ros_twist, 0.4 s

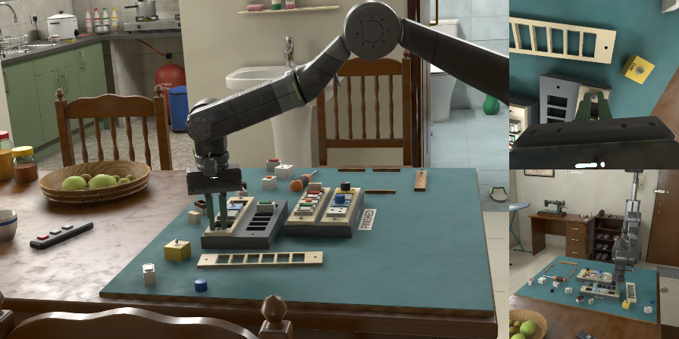R 794 -11 63, 0 0 -100, 96 28 0, 13. Base. Camera 413 1401 573, 20 -94 -26, -98 -19 -7

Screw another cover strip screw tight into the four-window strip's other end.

twist: {linear: {x: -0.001, y: 0.000, z: 0.001}, angular: {x: 0.01, y: -0.02, z: 2.07}}
gripper: {position: 0.013}
cmd_vel: {linear: {x: 0.000, y: 0.000}, angular: {z: 0.000}}
